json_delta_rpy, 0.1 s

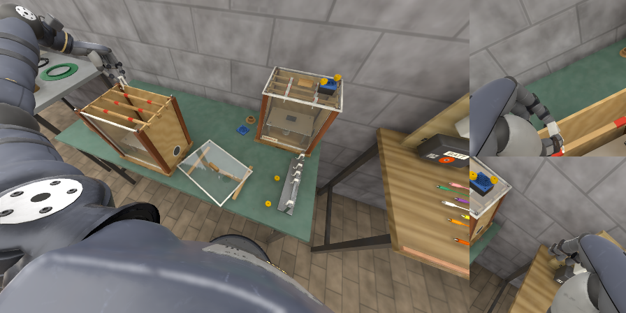R 496 -355 1274, 0 0 -100, 100 0 0, 96, tips 15 -12 123, 21 106 124, 4 106 125, -13 107 122, -28 104 102. L 499 639 1092, -2 -32 -95, -100 5 0, 5, tips 16 -33 124, 16 -61 125, 6 -45 62, -10 -43 56, -22 -42 50. Base. Head 21 56. Camera 116 26 1418, 52 20 -83, 36 -93 0

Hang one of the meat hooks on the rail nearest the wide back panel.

{"left": {"position": {"x": -1.6, "y": 3.1, "z": -6.0}, "rotation": {"roll": -0.1, "pitch": 0.0, "yaw": 0.4}, "grip": 0.00}}
